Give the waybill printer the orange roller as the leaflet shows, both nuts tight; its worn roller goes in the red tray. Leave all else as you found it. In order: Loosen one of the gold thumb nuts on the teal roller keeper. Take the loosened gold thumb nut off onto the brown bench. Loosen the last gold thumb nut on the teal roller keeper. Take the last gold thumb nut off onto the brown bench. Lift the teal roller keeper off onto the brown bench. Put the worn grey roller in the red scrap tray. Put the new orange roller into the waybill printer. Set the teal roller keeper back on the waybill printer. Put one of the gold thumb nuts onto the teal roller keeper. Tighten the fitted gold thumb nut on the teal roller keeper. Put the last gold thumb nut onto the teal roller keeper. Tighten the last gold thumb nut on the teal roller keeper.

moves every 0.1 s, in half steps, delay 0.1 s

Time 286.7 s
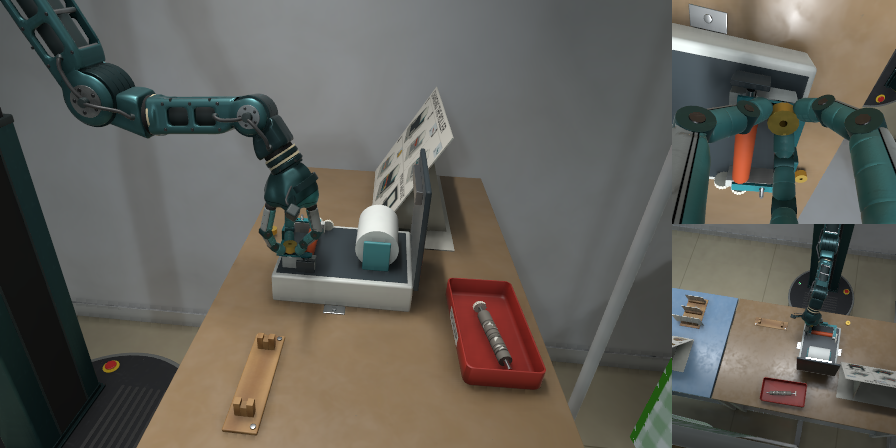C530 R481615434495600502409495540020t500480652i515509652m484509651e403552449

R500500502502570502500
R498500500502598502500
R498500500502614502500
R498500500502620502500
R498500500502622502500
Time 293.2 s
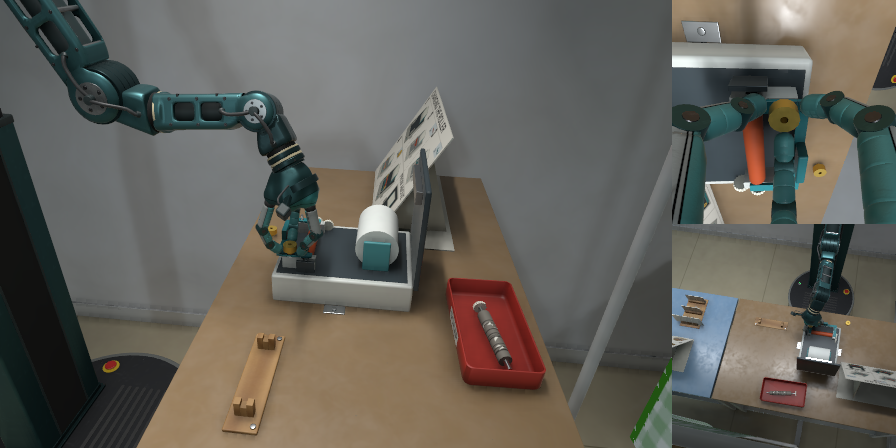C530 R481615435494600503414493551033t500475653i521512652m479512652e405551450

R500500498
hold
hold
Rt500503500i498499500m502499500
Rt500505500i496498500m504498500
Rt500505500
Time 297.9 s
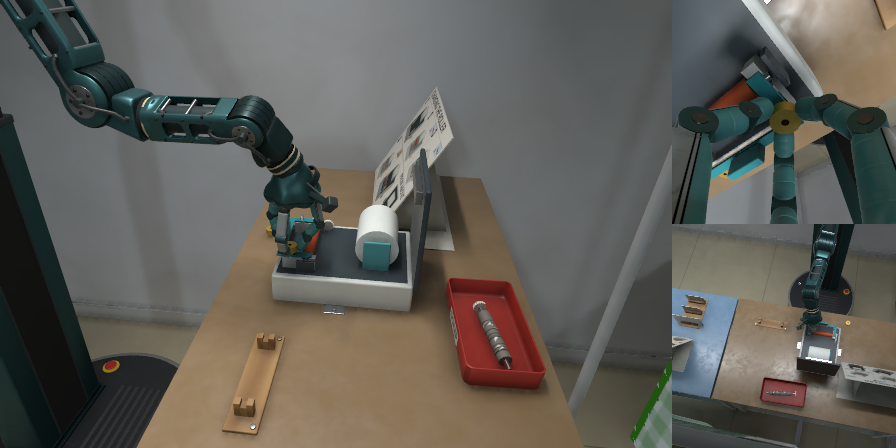C530 R481615434494600498404494471021t500481652i517510652m484509652e404551445

R498498500500464500500i501500500m499501500
R498498500500438502500t500498500i501501500m498501500
R500498500498410502500t500498500i502501500m498501500
R500498500498392502500t500497500i503502500m497502500
R500500500498382502500i502501500
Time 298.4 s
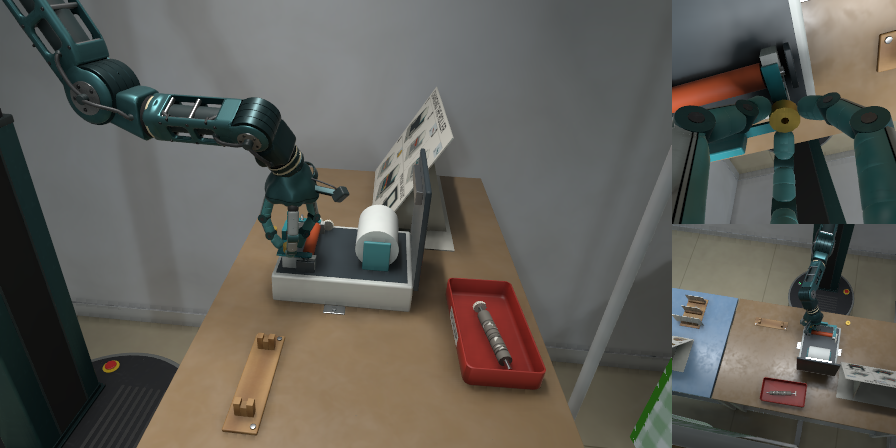C530 R481615434496600494437492422027t500478652i520511652m482510652e409548442

R500500502498382502500t500498500
R500498502498382502500m498501500
R500498500498382502500t500499500i501500500
R500498500498380502500t500499500m498501501
R500500500496380499500
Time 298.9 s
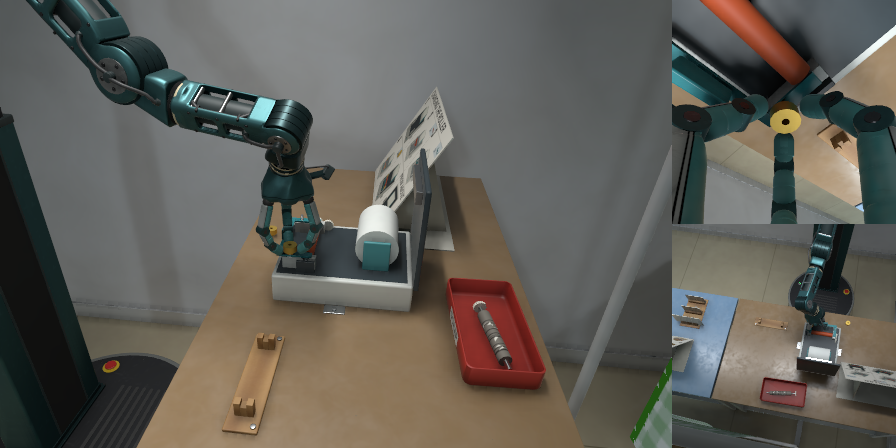C530 R481615434503599490526490404031t500476652i521512652m479512652e421540439

R498500500498380498500
R498500500498380500500
R500498500498382500500
R500498500500382500500
R500500500500382500500
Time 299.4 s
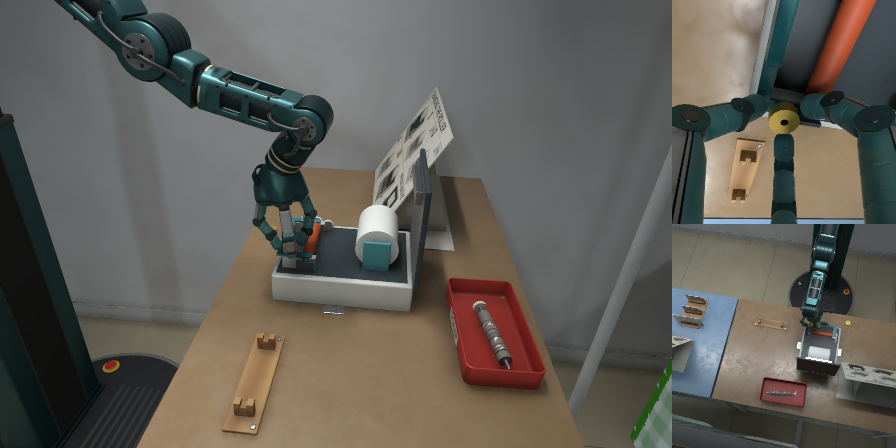C530 R481615434512599498598488486033t500475652i521512652m478513653e431531443

R500498500500382502500
R500500500498380502500
R502500500498380502500
R502500500496380501500
R502500500496382501500
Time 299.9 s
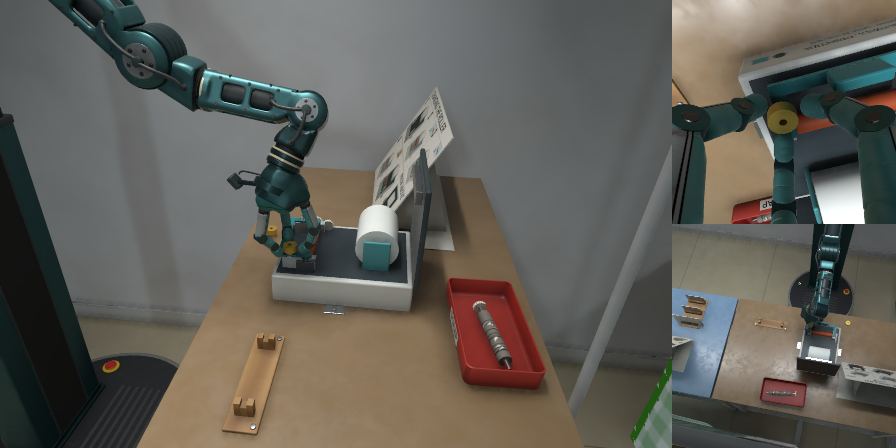C530 R481615434507599508569489572033t500475652i521512652m478513653e427536448

R500500500496382501500
R500500502496380501500
R498500502496382499500
R498502500496382498500
R500502500498382498500
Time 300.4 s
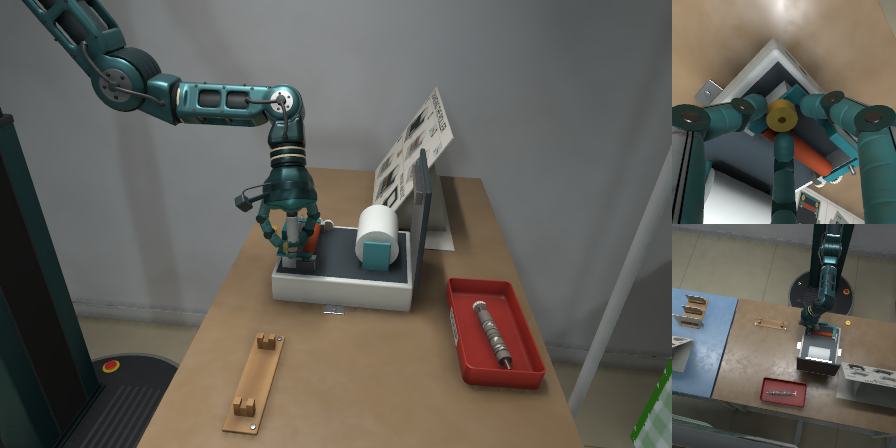C530 R481615435497600507472492596033t500475652i521512652m478513653e414546451

R500502500498384498500
R500502500500402498500
R500502500500426498500
R500502500500458498500
hold
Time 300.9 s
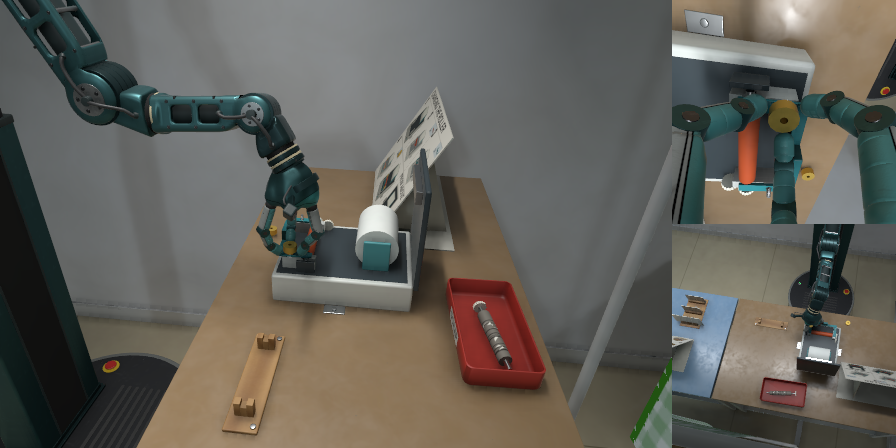C530 R481615435494600502410494543033t500475652i521512652m478513653e404552449

hold
hold
Rt500505500i497498500m505497500
hold
Ri497498500
Rt500504500i496498500m504498500
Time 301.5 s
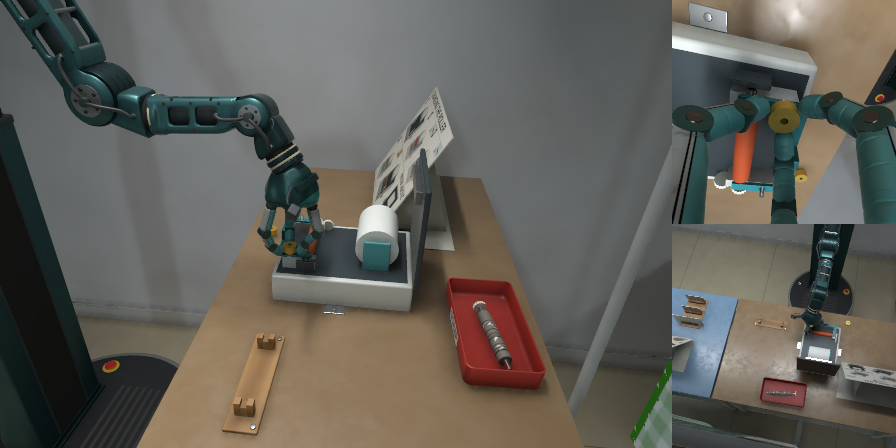C530 R481615434495600502409494540027t500479652i520511652m481511653e403552449

Rt500499500
Rt500501500i499499500m501500500
Rt500504498i496498498m505497497
R500500500t500509497i492495496m509495495
Rt500511495i489493494m512493493
Rt500509496i491495495m509495495
R498498500500514500500t500506497i493496496m507496496
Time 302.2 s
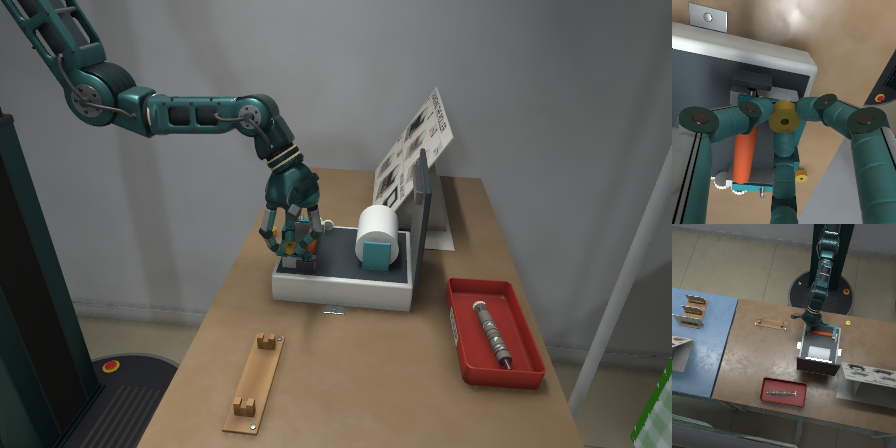C530 R481615434494600502409494540020t500481652i517510652m485508652e403552449

R498498500500538500500m507496497
R498498500500570502500i493496497
R498498500502598502500t500508497i492495496m508495496
R498500500502614502500t500507497i493495497m507495496
R496498499502620502500t500508497i492495496m508495496
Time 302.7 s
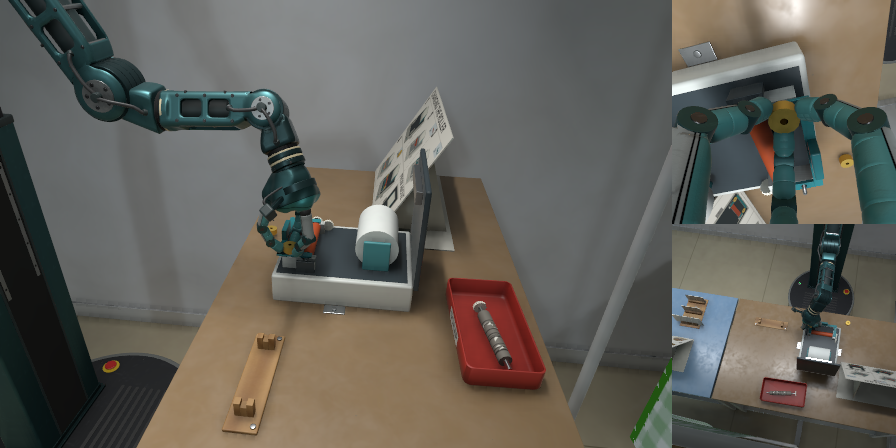C530 R482615434496600506443493582020t500481652i516509651m485509652e407550450

R496498499502622502500t500509496i491494495m510494495
R496498499502622502500t500510496i490494495
R496498501502620502500i490493495
R496498501504622501500i490493495m510493494
R496498503504620499500i490493495m510493494
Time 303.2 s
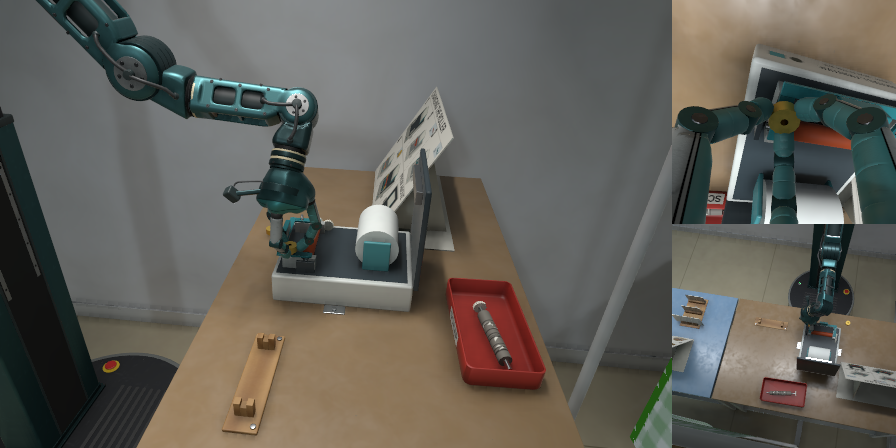C530 R482615434506600508553490584020t500481652i516509651m485509652e424539449

R496498503504620499500
R496498503502620498500
R497498506502620498500
R497498506502622500500
R499498506502622500500
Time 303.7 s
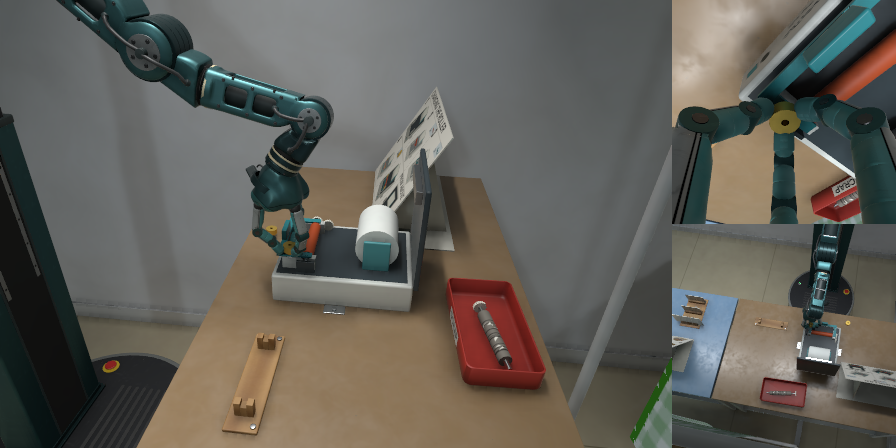C530 R481616434512599498599488494020t500482652i516509652m485509652e431531444

R501498504502620500500
R501498504502620498500
R501498504502620498500
R502498502504622501500
R504498502504622501500
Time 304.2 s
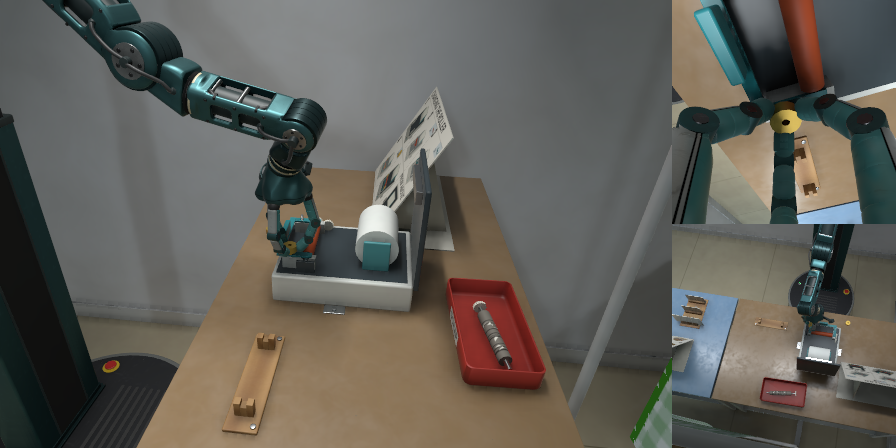C530 R481615434505599490553489416019t500482652i517510652m485509652e427534440

R504498501504622499500
R502498500502622496500
R502498500502620496500
R502498498502620496500
R500498498502620496500i488493494m510494495
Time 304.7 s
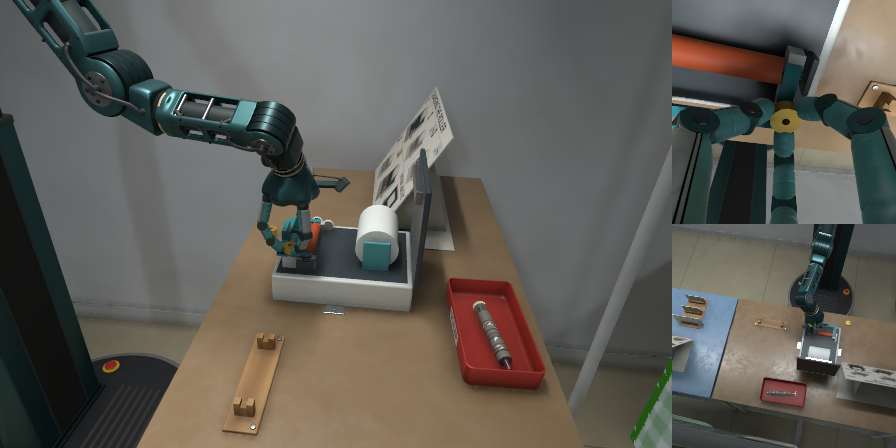C530 R481615434495600493451492413019t500482652i517510652m485509652e414545441

R500498498501610496500
R500498498500590498500
R500498498498560498500
R500498500498528498500
hold
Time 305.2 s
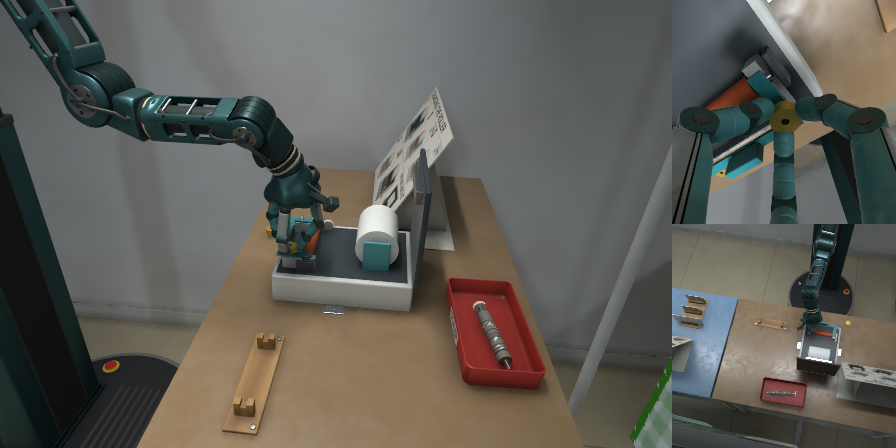C530 R481616434494600499404494471019t500482652i517510652m485508652e404551445

R500498500500500500500
hold
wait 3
R501496496
hold
hold
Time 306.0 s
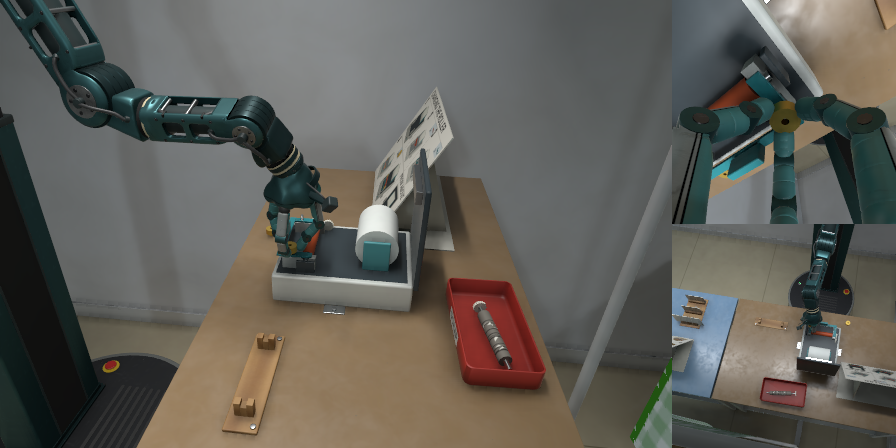C530 R481615434494600499404494472019t500482652i516510652m485509652e404551445

R498496498500496500500t500506497i491494495m508496496
R500496498500488500500t500502499i497498499m503499499
R500494498500466500500t500499500i501500500m499500500
R498494498498438500500t500499500i501501500m499501500
R498496498498410502500t500498500i502501500m499501500
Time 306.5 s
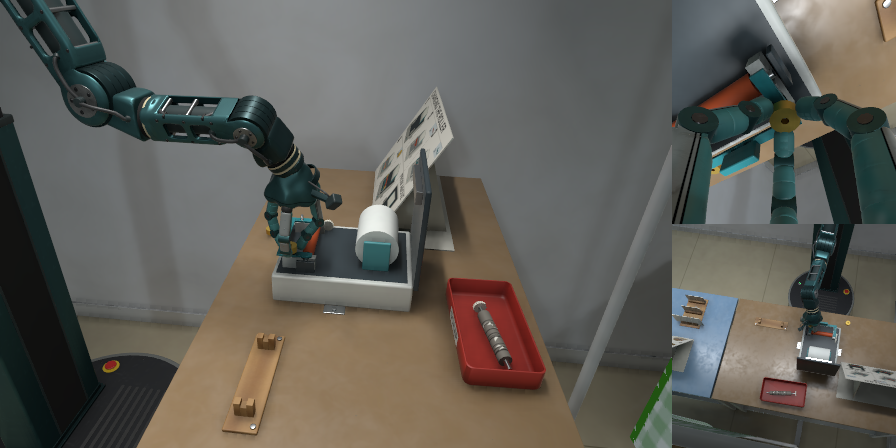C530 R481615434494600498410494457022t500481652i517510652m483510653e405551445

R500498500500392502500t500498500i502501500m499501500
R500500502499382504500t500496500i503502500m497502500
R500500500498380502500
R500500500498382502500m497502500
R498500502498382502500
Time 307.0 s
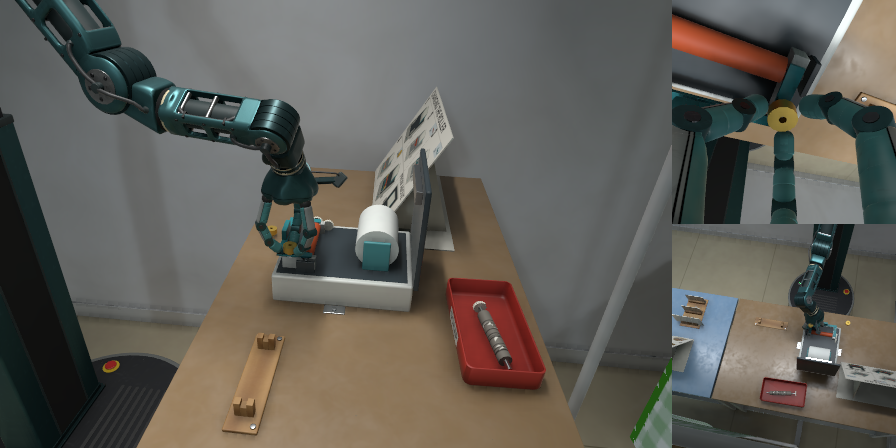C530 R481615434499600491485491402030t500476652i520512652m481511652e415544440

R498498502498380500500m498501500
R498498502498380500500i501500500
R500500500498382498500
R500500500498382498500
R500498500498382500500
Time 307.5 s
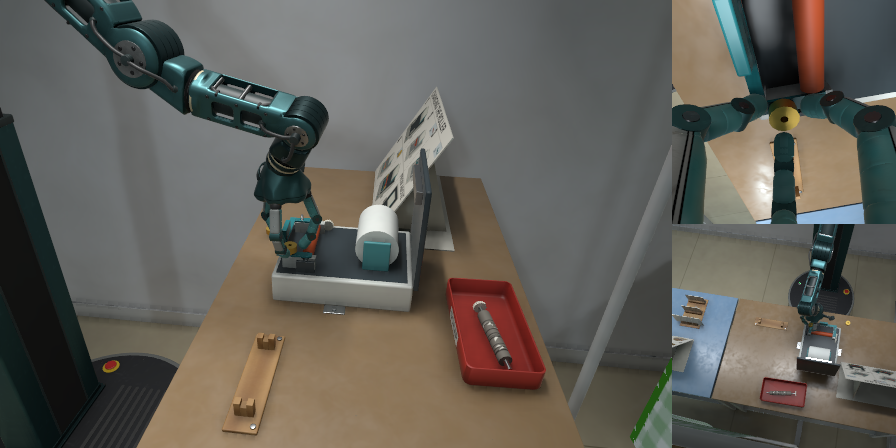C530 R481615434511599494584488446033t500475652i521512652m479512652e429533441

R500498500500380500500
R500500500500380502500
R500500500500382502500
R502498500498382502500
R500500500498380502500
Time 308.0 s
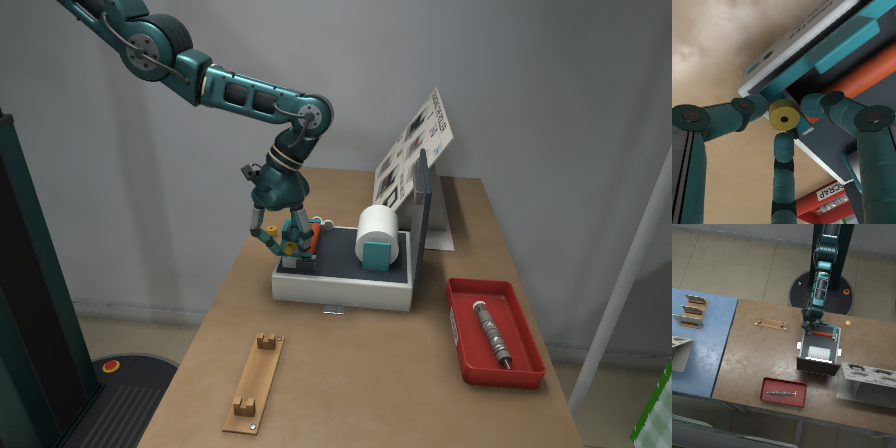C530 R481615434510599506588489546033t500475652i521512652m478512652e429534446

R500500500498380502500
R500500500496382501500
R502500500496382501500
R500500502496380499500
R500500500496380499500
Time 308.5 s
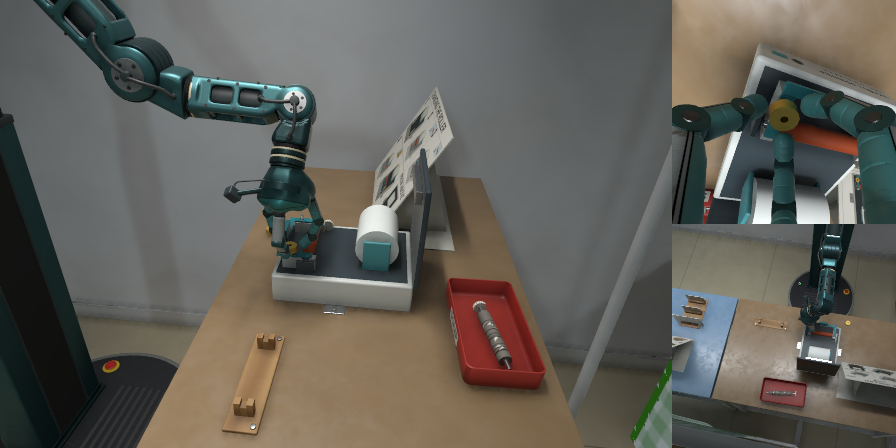C530 R481614434500600509503491600033t500475652i521512652m478512652e417544451

R498502500496382498500
R500502500498382498500
R498502500500384498500
R500502500500402498500
R500502500500426498500
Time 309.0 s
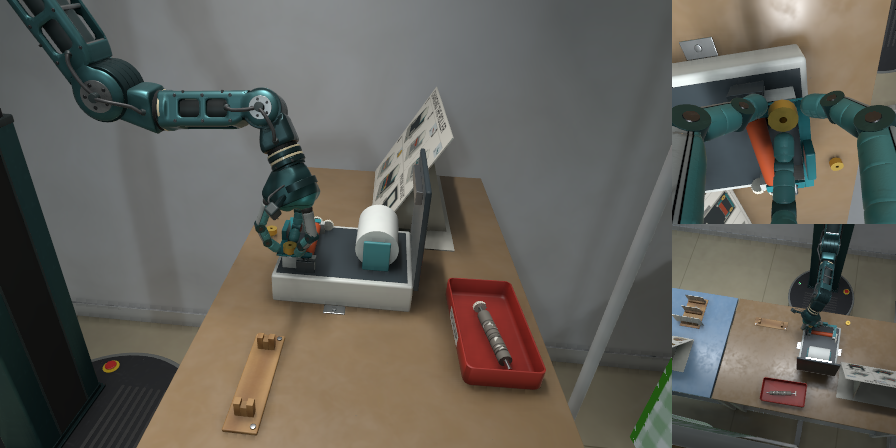C530 R481615434494600504422493562033t500475652i521512652m478512652e406550450

R500502500500458498500
hold
R500500500
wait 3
R500502500
hold
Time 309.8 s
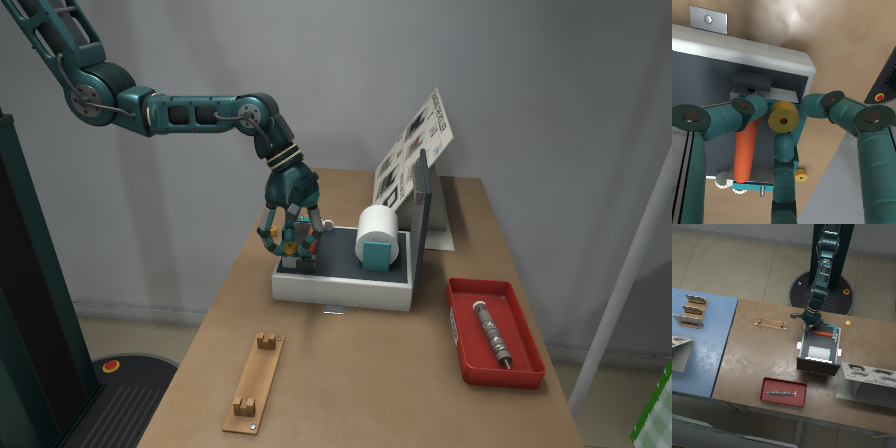C530 R481615434494600503409494541033t500475652i521512652m478512652e403552449

hold
R500500502
hold
hold
Rt500505500i496498500m504498500
hold
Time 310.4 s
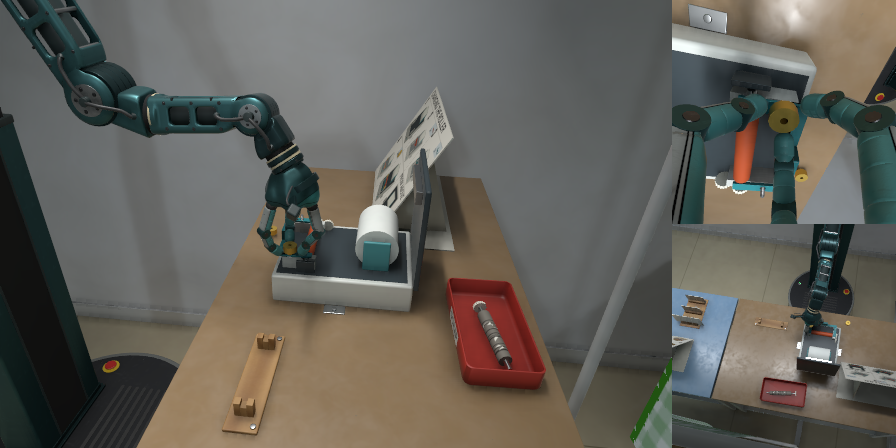C530 R481615434494600503409494541033t500475652i521512652m478512652e403552449

Rt500505500i496498500m504498500
Rt500505500i496498500m504497500
Rt500500499i496498500m504497500
Rt500503499i497498499m503498499
Rt500510495i489494494m511494494
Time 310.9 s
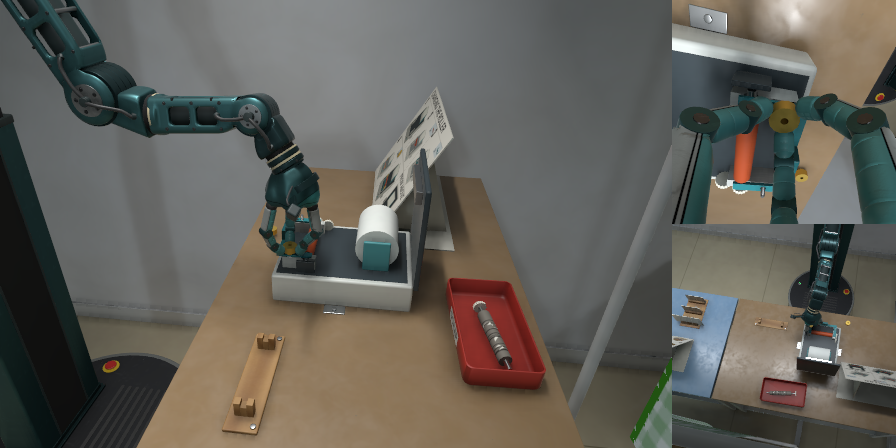C530 R481615434494600503409494541022t500480653i517510653m483510653e403552449

Rt500517492i482489488m518489488
Rt500519490i479488486m521488486
Rt500518491
R498498500500514500500t500513494i484491491m515491491
R498498498500538500500
R498498500500568502500t500514493i483490490m516490490
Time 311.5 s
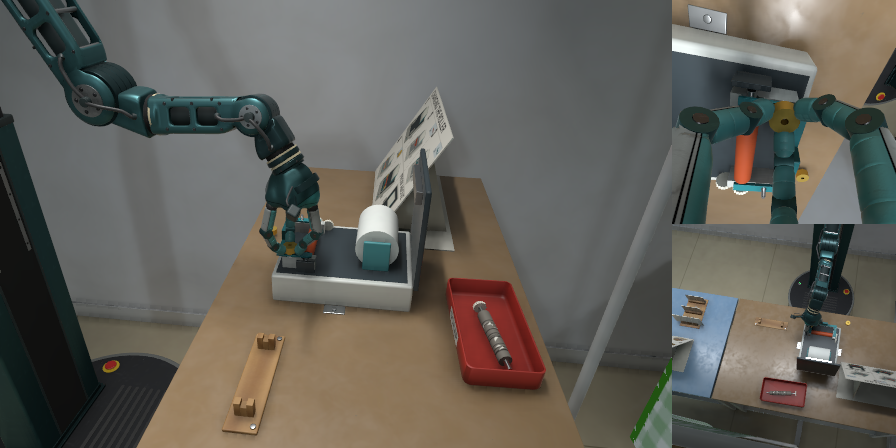C530 R481615434494600503410494544019t500482652i516509652m485509651e403552449

R498498500500598502500t500516492i481488488m519489488
R498500500500616502500t500517491i480488487m520488487
R496498499502622502500t500519490i477486485m522487485
R496498499502620500500i477486485
R496498499504620501500i478486485
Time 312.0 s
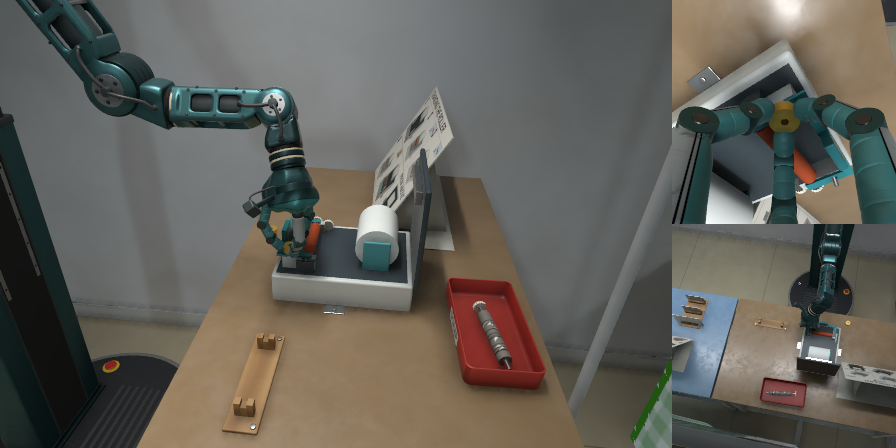C530 R481615434499600508482492598018t500482651i515509651m485509651e415546451

R496498501504620501500
R498498502504622501500
R498498502504622501500
R498498502502620498500
R498498504502620498500
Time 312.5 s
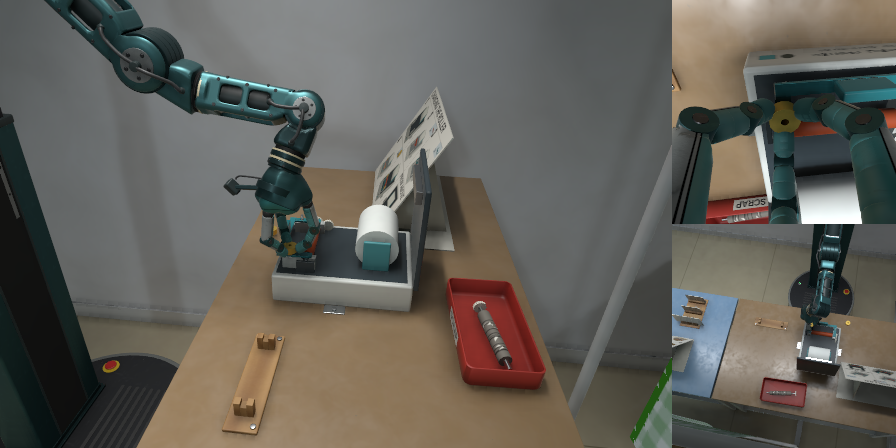C530 R481615434509599507577489563018t500483651i515509651m485509651e428534447

R499498504502620498500
R499498504502620498500
R499498504500620500500
R502498502500620500500
R502498502502620500500
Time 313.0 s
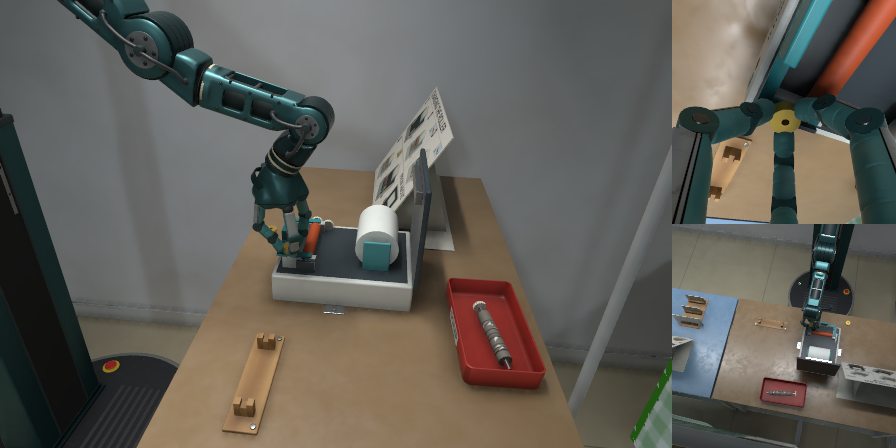C530 R481616434511599496596488473018t500483651i516509651m485509651e431531442

R502498502502620500500
R502498500502622500500
R502498500504622501500t500515493i480487487m519488488
R502498500504622499500t500512495i484490490m515491491
R502498498504620499500t500513494i483489489m516490490
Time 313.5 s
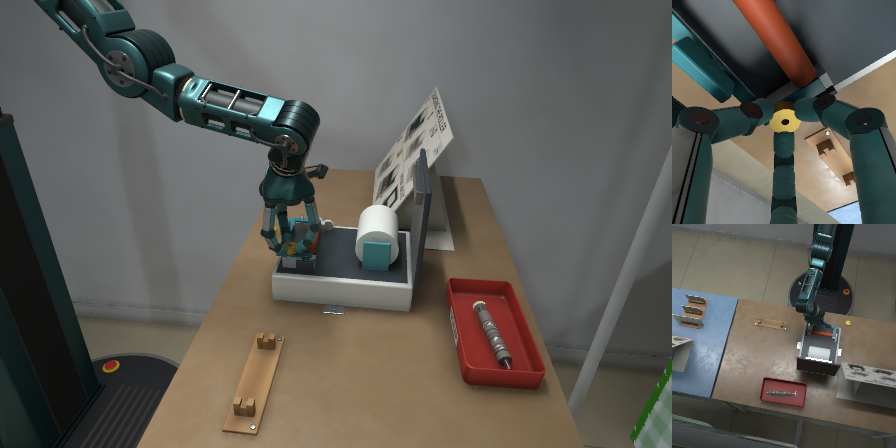C530 R481615434501599490523490403018t500483651i516509652m485509651e423538439

R500498498502620498500t500516492i480488487m519489488
R496500498502620498500t500517491i479487486m523486485
R496500499500624498500t500517491i478487486m525485484
R498500502501612496500i479487486m524486484
R500500500498590498500t500519490i479487486m522487485
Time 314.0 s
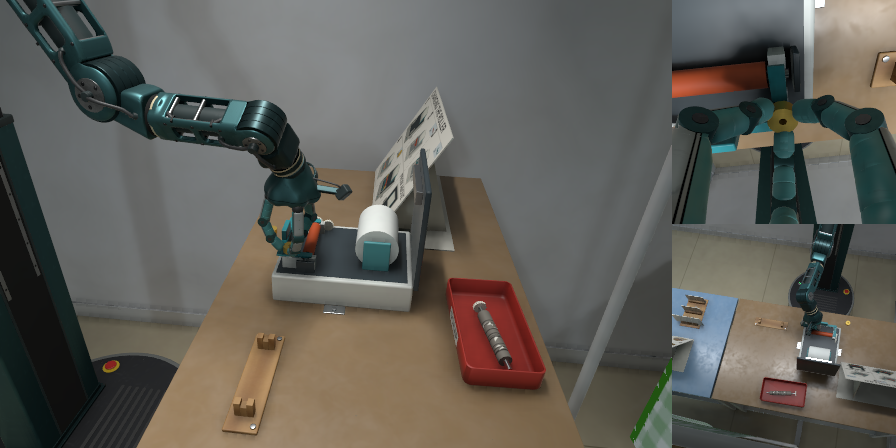C530 R481615434494600496427493432018t500482652i515509651m485509651e409549442

R500500498498560498500i477485484m521488486
R498500500500530500500
hold
Rt500516492i478486486m524486485
hold
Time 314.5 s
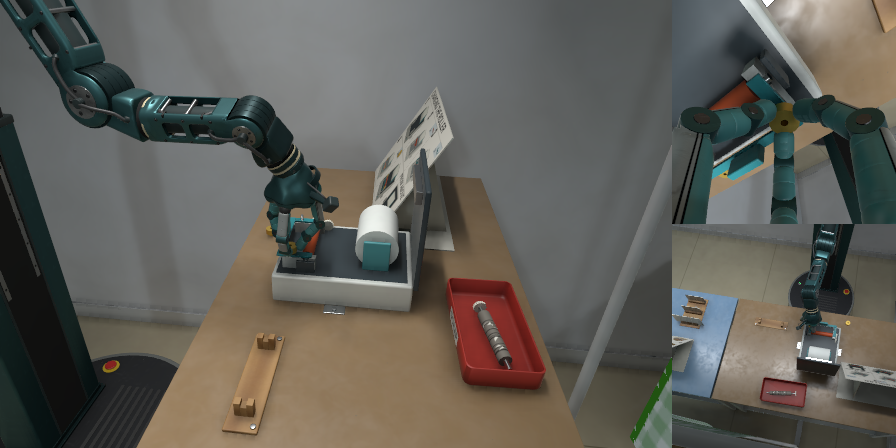C530 R482615434494600499404494472018t500484651i515509651m483510652e404551445

Rt500508497i488493494m513492494
Rt500500499i499500500m501500500
Rt500499500i501500500m499500500
Rt500499499i501501499m499501499
Rt500499499i501501499m498501499
